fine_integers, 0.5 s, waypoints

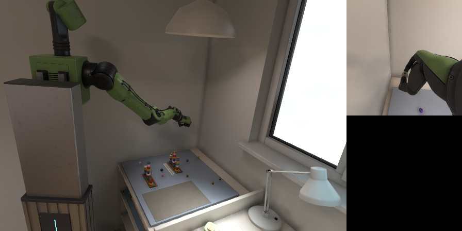R 598 -598 1021, 51 -1 -86, 22 -96 15, 5, tips 18 32 107, 18 60 108, 7 44 66, -10 42 59. Base. Camera -880 -464 1624, 94 -3 -33, -1 -100 7
59779,-59804,102061,29269,3925,7948,542,1766,3152,10661,1798,6021,10831,661,4368,6625,-1048,4160,5862,0,0,0

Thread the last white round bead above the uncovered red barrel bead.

49807,-58941,96860,27298,9065,7436,201,1675,3254,10561,1893,5533,10550,658,4369,6615,-1046,4162,5853,2,0,-2
